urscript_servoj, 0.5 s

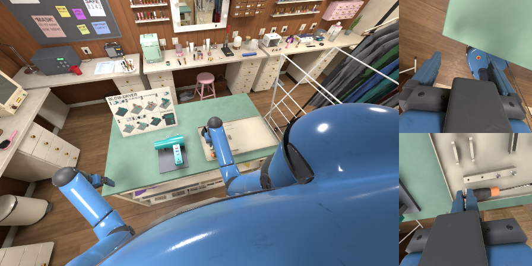R joints 10 3 105 -1 -108 1, 444 -282 92, 0 -1 -100, -19 -98 1, 8. L joints 23 8 105 0 -112 -23, 441 370 121, 0 0 -100, 1 -100 0, 94. Torso joints 827. Base. Camera 94 -31 860, 50 -23 -83, -42 -91 0
servoj([0.1738, 0.0538, 1.8380, -0.0091, -1.8895, 0.0131]) # right
rq_move(233) # right
servoj([0.4080, 0.1328, 1.8333, 0.0038, -1.9622, -0.4001]) # left
rq_move(0) # left
set_torso([0.827])
set_base([0.000, 0.000, 0.0000])

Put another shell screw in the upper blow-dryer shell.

servoj([-0.2028, 0.0757, 1.9024, -0.0002, -1.9672, 0.3917]) # right
rq_move(255) # right
set_base([0.000, 0.000, 0.0001])
